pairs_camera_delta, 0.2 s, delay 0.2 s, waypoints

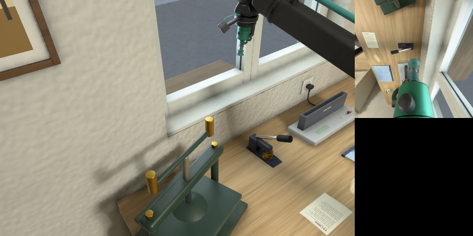R 205 -209 857, -1 79 61, -75 -41 52, 40. Camera 856, -8 -81 -58

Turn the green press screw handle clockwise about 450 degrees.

position x=-96 y=+105 z=-31 rotation rx=+11.8 ry=+0.8 rz=+20.6
